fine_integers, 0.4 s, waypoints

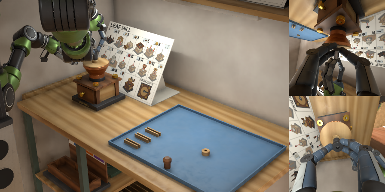R 556 272 236, -5 0 -100, -100 6 5, 17, tips 0 -17 143, 12 15 145, -12 18 146. L 495 326 198, 59 -57 -57, 70 71 0, 5, tips 0 13 145, 12 -8 146, -12 -10 146. Base. Camera -564 -1135 880, 64 64 -44, 70 -72 -3
55620,27184,23588,21261,-22648,-602,1685,0,-1720,14339,1151,1540,14535,-1152,1809,14558,49528,32642,19804,8362,20508,-4362,521,0,1337,14481,1151,-755,14604,-1152,-1032,14588,0,0,0

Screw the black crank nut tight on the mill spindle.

55760,27041,23588,12263,-28754,-497,1569,0,-1823,14341,1151,1630,14521,-1151,1896,14557,49576,32704,19736,8347,20473,-4444,0,0,959,14368,1152,-505,14496,-1151,-501,14404,-1,40,1
